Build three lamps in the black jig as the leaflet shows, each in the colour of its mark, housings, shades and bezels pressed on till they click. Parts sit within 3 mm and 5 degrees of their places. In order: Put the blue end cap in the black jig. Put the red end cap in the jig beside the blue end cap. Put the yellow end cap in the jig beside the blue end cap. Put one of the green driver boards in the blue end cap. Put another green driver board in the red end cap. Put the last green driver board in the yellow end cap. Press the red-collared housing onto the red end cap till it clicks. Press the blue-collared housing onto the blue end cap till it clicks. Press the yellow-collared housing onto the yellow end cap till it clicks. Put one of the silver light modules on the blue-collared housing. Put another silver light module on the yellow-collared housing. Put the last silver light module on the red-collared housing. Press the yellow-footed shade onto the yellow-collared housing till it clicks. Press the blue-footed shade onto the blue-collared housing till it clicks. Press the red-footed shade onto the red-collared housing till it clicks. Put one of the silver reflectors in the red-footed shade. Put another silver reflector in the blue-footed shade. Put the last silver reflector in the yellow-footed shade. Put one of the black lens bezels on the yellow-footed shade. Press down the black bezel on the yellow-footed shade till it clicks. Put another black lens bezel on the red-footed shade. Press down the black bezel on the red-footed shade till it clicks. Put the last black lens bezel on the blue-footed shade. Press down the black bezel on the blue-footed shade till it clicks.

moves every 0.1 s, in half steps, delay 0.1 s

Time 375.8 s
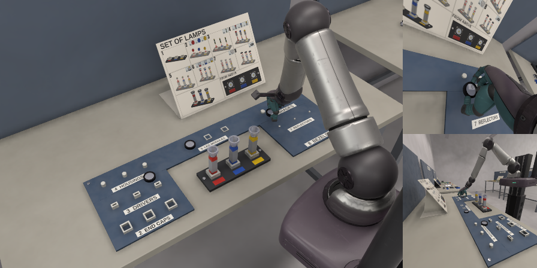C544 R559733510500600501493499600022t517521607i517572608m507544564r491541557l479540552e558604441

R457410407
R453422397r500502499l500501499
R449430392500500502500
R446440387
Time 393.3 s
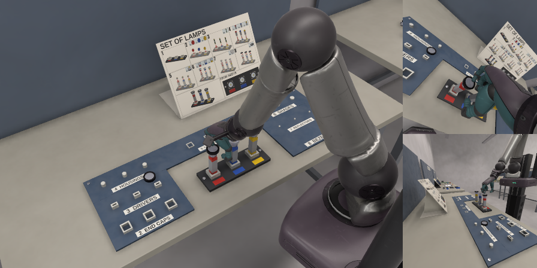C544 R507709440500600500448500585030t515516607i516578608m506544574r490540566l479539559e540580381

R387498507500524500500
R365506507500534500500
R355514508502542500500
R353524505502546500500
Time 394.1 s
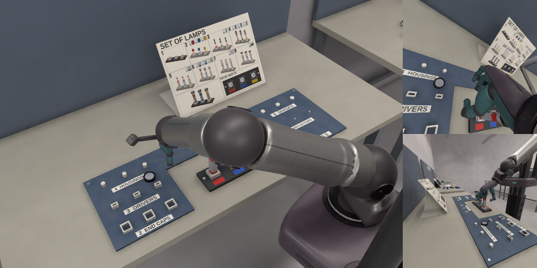C544 R466716443500600500485500599031t515515608i516579608m506544574r490540566l479539559e513609356

R412604503500534500500
R443602502500526500500
R467586501
R488556500
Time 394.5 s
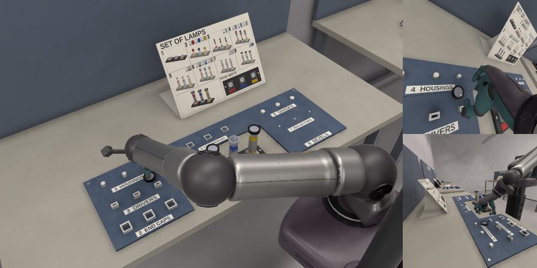C544 R453730444501600500502500600031t515515608i516579608m506544574r490540566l479539559e502633355

hold
hold
hold
hold
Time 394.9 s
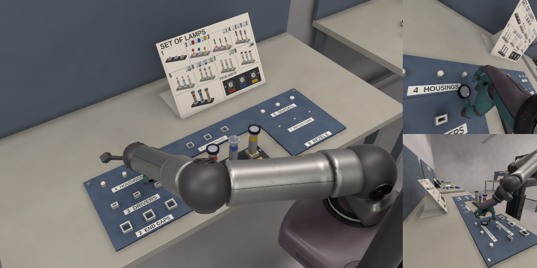C544 R451737444500600500505500600031t515515608i516579608m506544574r490540566l479539559e500640356

hold
R502516500
R502532500
R502544500
R502542500t501503499i501495500
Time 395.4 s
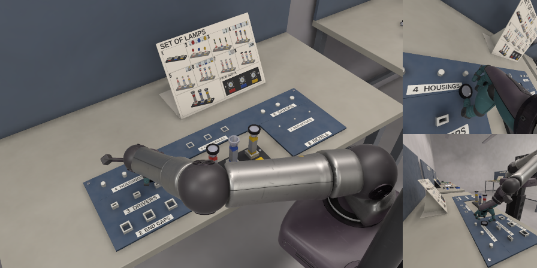C544 R451740444500600500505500600031t515515608i516579608m506544574r490540566l479539559e500642356

R502530500t501504499
hold
R502508500t501505499i501495499
R502506498i500495500
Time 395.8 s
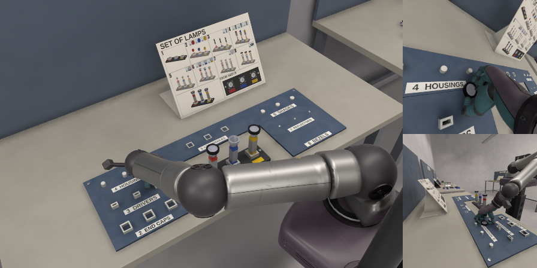C544 R451744444500600500505500600025t516519607i517574608m506544574r490540566l479539559e499645357

Rt500502500i500498500
Rt500501500i500498500m500500499r500500499
Rt500505499i501494499m500500497r500500497l500500498
Rt500508498i501491497
Rm500500497r500500497l501500497
Rt501510498i502490498m500500497r500500497
Rm500500497r500500497l501501498
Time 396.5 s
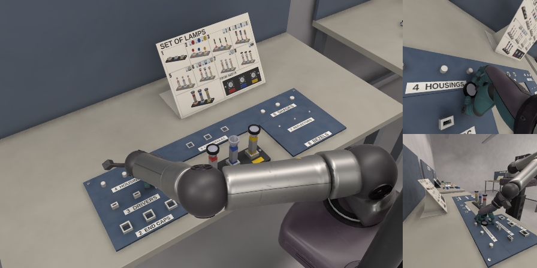C544 R451745444500600500505500600022t516521606i517572607m506544571r490540563l479539557e499646357

Rm500500497r500500497l500500498
R504500499m500500497r500500497l500500498
R504486499
R510464500m500500497r500501497l500501498
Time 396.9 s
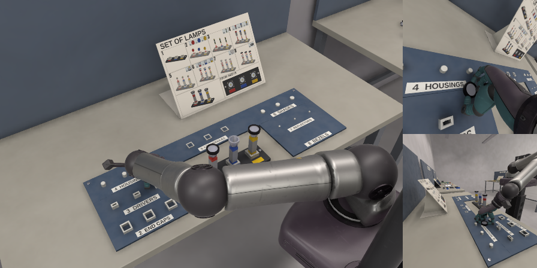C544 R451745444500600500505500600022t517521606i517572607m506544568r490540560l479540555e499646357

R526430502
R547402508
R571390512m500501498r499501499l500501498
R591392515
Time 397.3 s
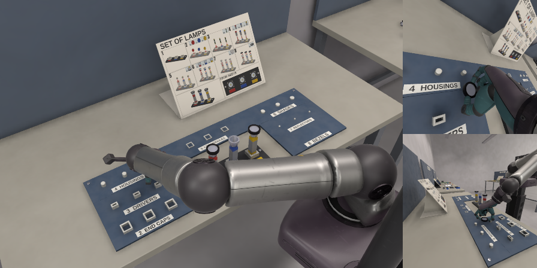C544 R454737444500600500505500600022t517521607i518572608m506544565r491541557l479541553e501638356

R609402517
R621410519500502500500r500501499
R628420520
R632428521
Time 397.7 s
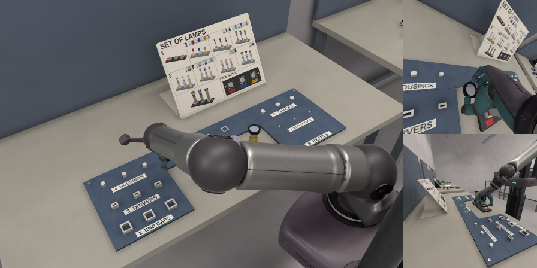C544 R469720447500600500505500600023t517521607i518572608m506545563r490541557l478541551e507620354

R638438522500500500500
R642448524
R646456525
R646468525
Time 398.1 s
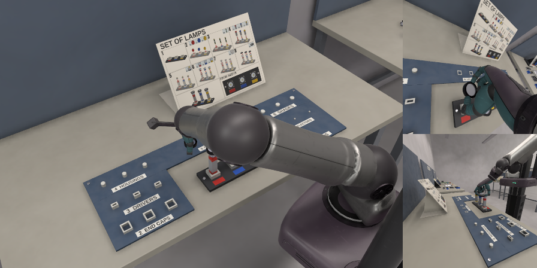C544 R490710451500600500505500600023t517521607i518572608m506545563r490542556l478541551e515605356

R644486523
R636504521
R607524516
R573536510
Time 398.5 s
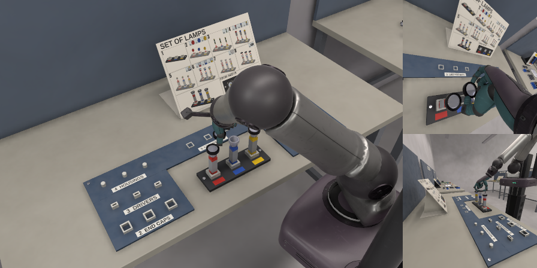C544 R512707454499600500505500600023t517521607i518572608m506545563r490542556l478541551e524593364

R540532505
R520520501
hold
hold
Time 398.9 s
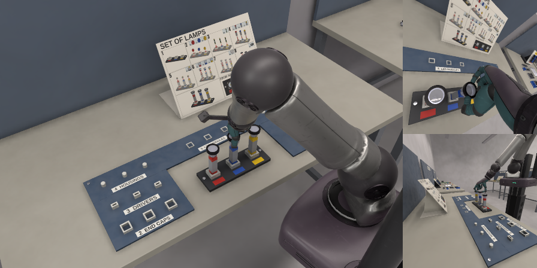C544 R521711456500600500505500600023t517521607i518572608m506545563r490542556l478541551e524592372

hold
R502500500
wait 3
R504500501
R502502500500500498500
R502504500
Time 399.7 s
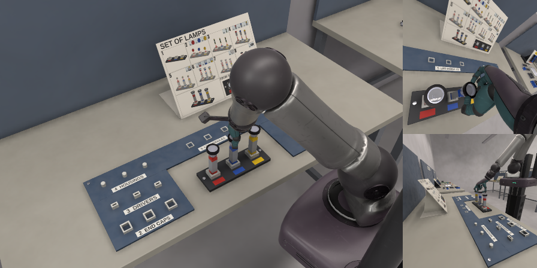C544 R521712456500600500505500600023t517521607i518572608m506545563r490542556l478541551e524592372

R502506500
R504506501
R504506501
hold
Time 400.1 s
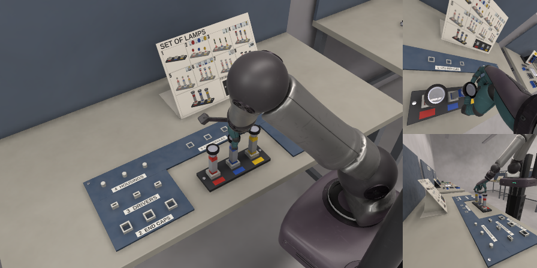C544 R521713456501600501505499600023t517521607i518572608m506545563r490542556l478541551e523593372

hold
hold
Rt501508498i500493498r500501500
Rt500503499i500497499
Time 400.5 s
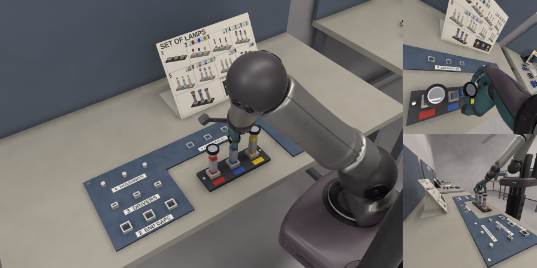C544 R521713456501600501506499600023t517521607i518572608m506545563r490542556l478541551e522594372

Rt500499500i500501500r500499500
Rt499497500i500503500r500499500
Rt498495501i500505500
hold
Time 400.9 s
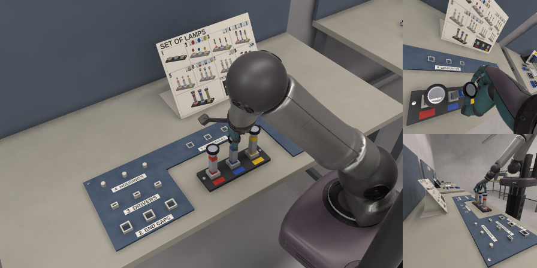C544 R521713456501600501505499600025t517520607i517573608m506545563r490542556l478541551e522594372

Rt500498500i500503500m500499503r500499502l500499501
Ri499501500m500500506r500499506l500498505
Rm500500506l500499504
R502490500m500500506l500499503
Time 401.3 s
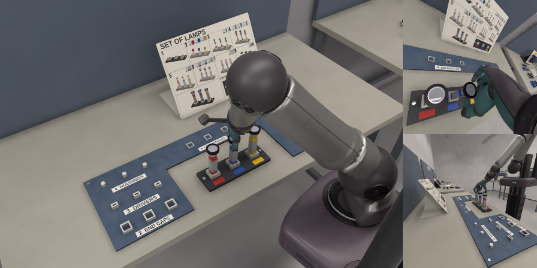C544 R521713456501600501505499600030t516516607i516577608m506544567r490540560l478540554e522594372

R502482498m500499505r500500502l500500502
R503476496m500499504r500500502
R503476492500500502500m500500503l501500502
R506484475r500500502
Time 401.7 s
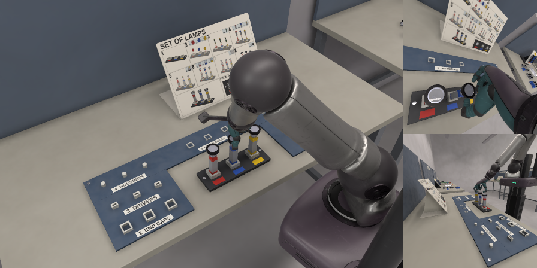C544 R521711456501600501505499600030t516516607i516577608m506543573r490540563l478540556e523593371

R505490458m500500501r500500502l500500502
R505498458r500500502l500500502
R503504468
R505512485
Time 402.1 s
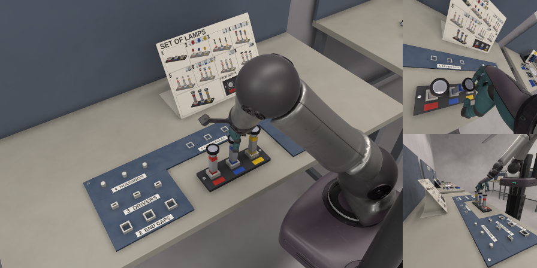C544 R521710450500600500505500600030t516516607i516577608m506544574r490540566l478539559e526591366

R505518493
R504522499
R504522499
R502520498
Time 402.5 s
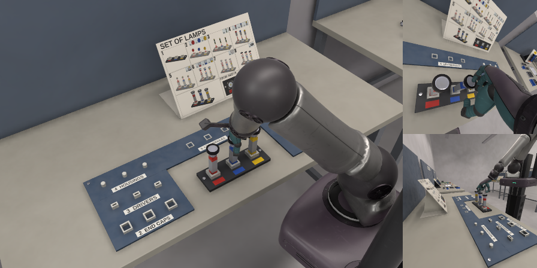C544 R522712449500600501506499600029t516516607i516576606m506544574r490540566l478539559e524592365

R502520498i499503502
hold
R504512499496500499500i499505505
R505494497i498505506
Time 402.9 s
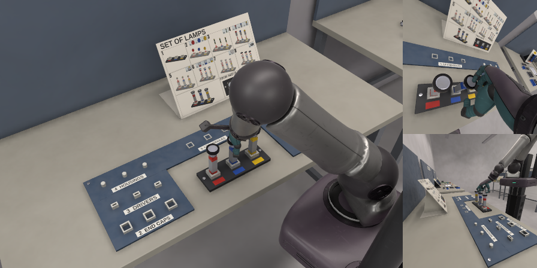C544 R521713449499600502505498600028t516516607i517575604m506544574r490540566l478539559e523594365

R505478497i498506506
R503476496i498506506
Ri499504503
R502490500i500499500
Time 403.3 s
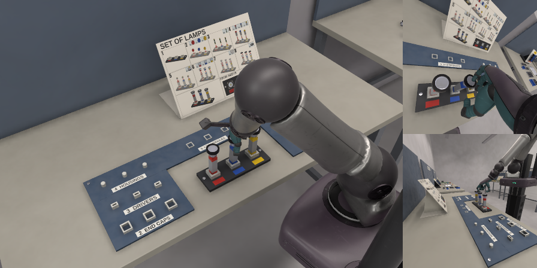C544 R522711449500600501505499600031t516516607i515580610m506544574r490540566l478539559e525592364

Ri501497498
Ri501497497
hold
Ri500499499
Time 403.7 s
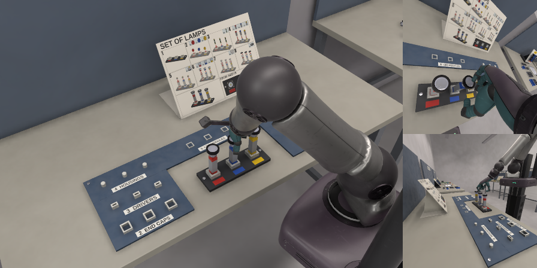C544 R522710449500600500506500600030t516516607i516578608m506544574r490540566l478539559e526591364

R504496501
R502486500
R504472501
R506446499
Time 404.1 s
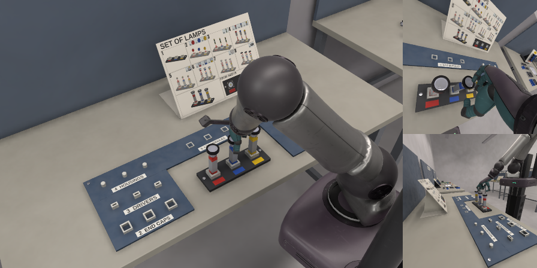C544 R522709449500600500506500600030t516516607i516578608m506544574r490540566l478539559e526591364

R512424500500498500500t499496505i499506508
R528410503500486500500t500492513i499514518
R548410504500474500500t500487516i500510516
R564426507500462500500
